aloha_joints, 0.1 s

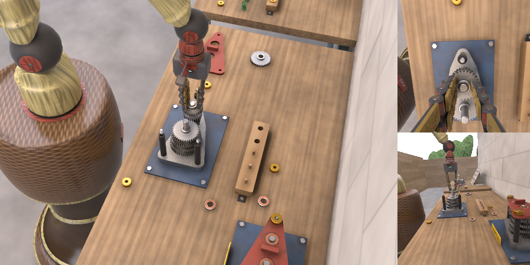R joints 5 -6 35 116 0 34 -76, 424 -33 995, 0 0 -100, 94 -34 0, 25. Torso joints 263. Camera 385 -898 2018, 4 59 -80, 100 -6 0
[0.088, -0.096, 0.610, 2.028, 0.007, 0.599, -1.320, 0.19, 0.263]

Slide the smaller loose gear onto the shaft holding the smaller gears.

[0.087, -0.081, 0.627, 2.026, 0.007, 0.565, -1.319, 0.12, 0.263]
